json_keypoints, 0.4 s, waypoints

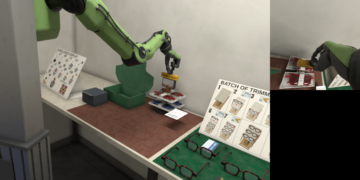R 639 -449 256, 1 0 -100, 68 -73 1, 10, tips 5 29 125, 25 63 126, 6 45 69, -10 42 62. Base. Camera -637 -585 578, 91 24 -34, 28 -96 7
{"arm": {"points": [637.4, -448.9, 375.7, 628.6, -437.9, 255.6, 649.3, -459.9, 255.9], "thumb": [4.5, 28.6, 124.8], "index": [24.9, 62.9, 126.2], "middle": [6.3, 44.8, 68.8], "ring": [-10.2, 41.8, 61.6]}, "base": [0.0, 0.0, 0.000]}

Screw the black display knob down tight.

{"arm": {"points": [636.9, -448.8, 376.0, 631.5, -441.4, 255.9, 645.1, -456.0, 256.1], "thumb": [17.8, 36.0, 122.9], "index": [16.3, 56.8, 124.3], "middle": [6.3, 44.7, 68.0], "ring": [-10.1, 41.7, 59.9]}, "base": [0.0, 0.0, -0.001]}
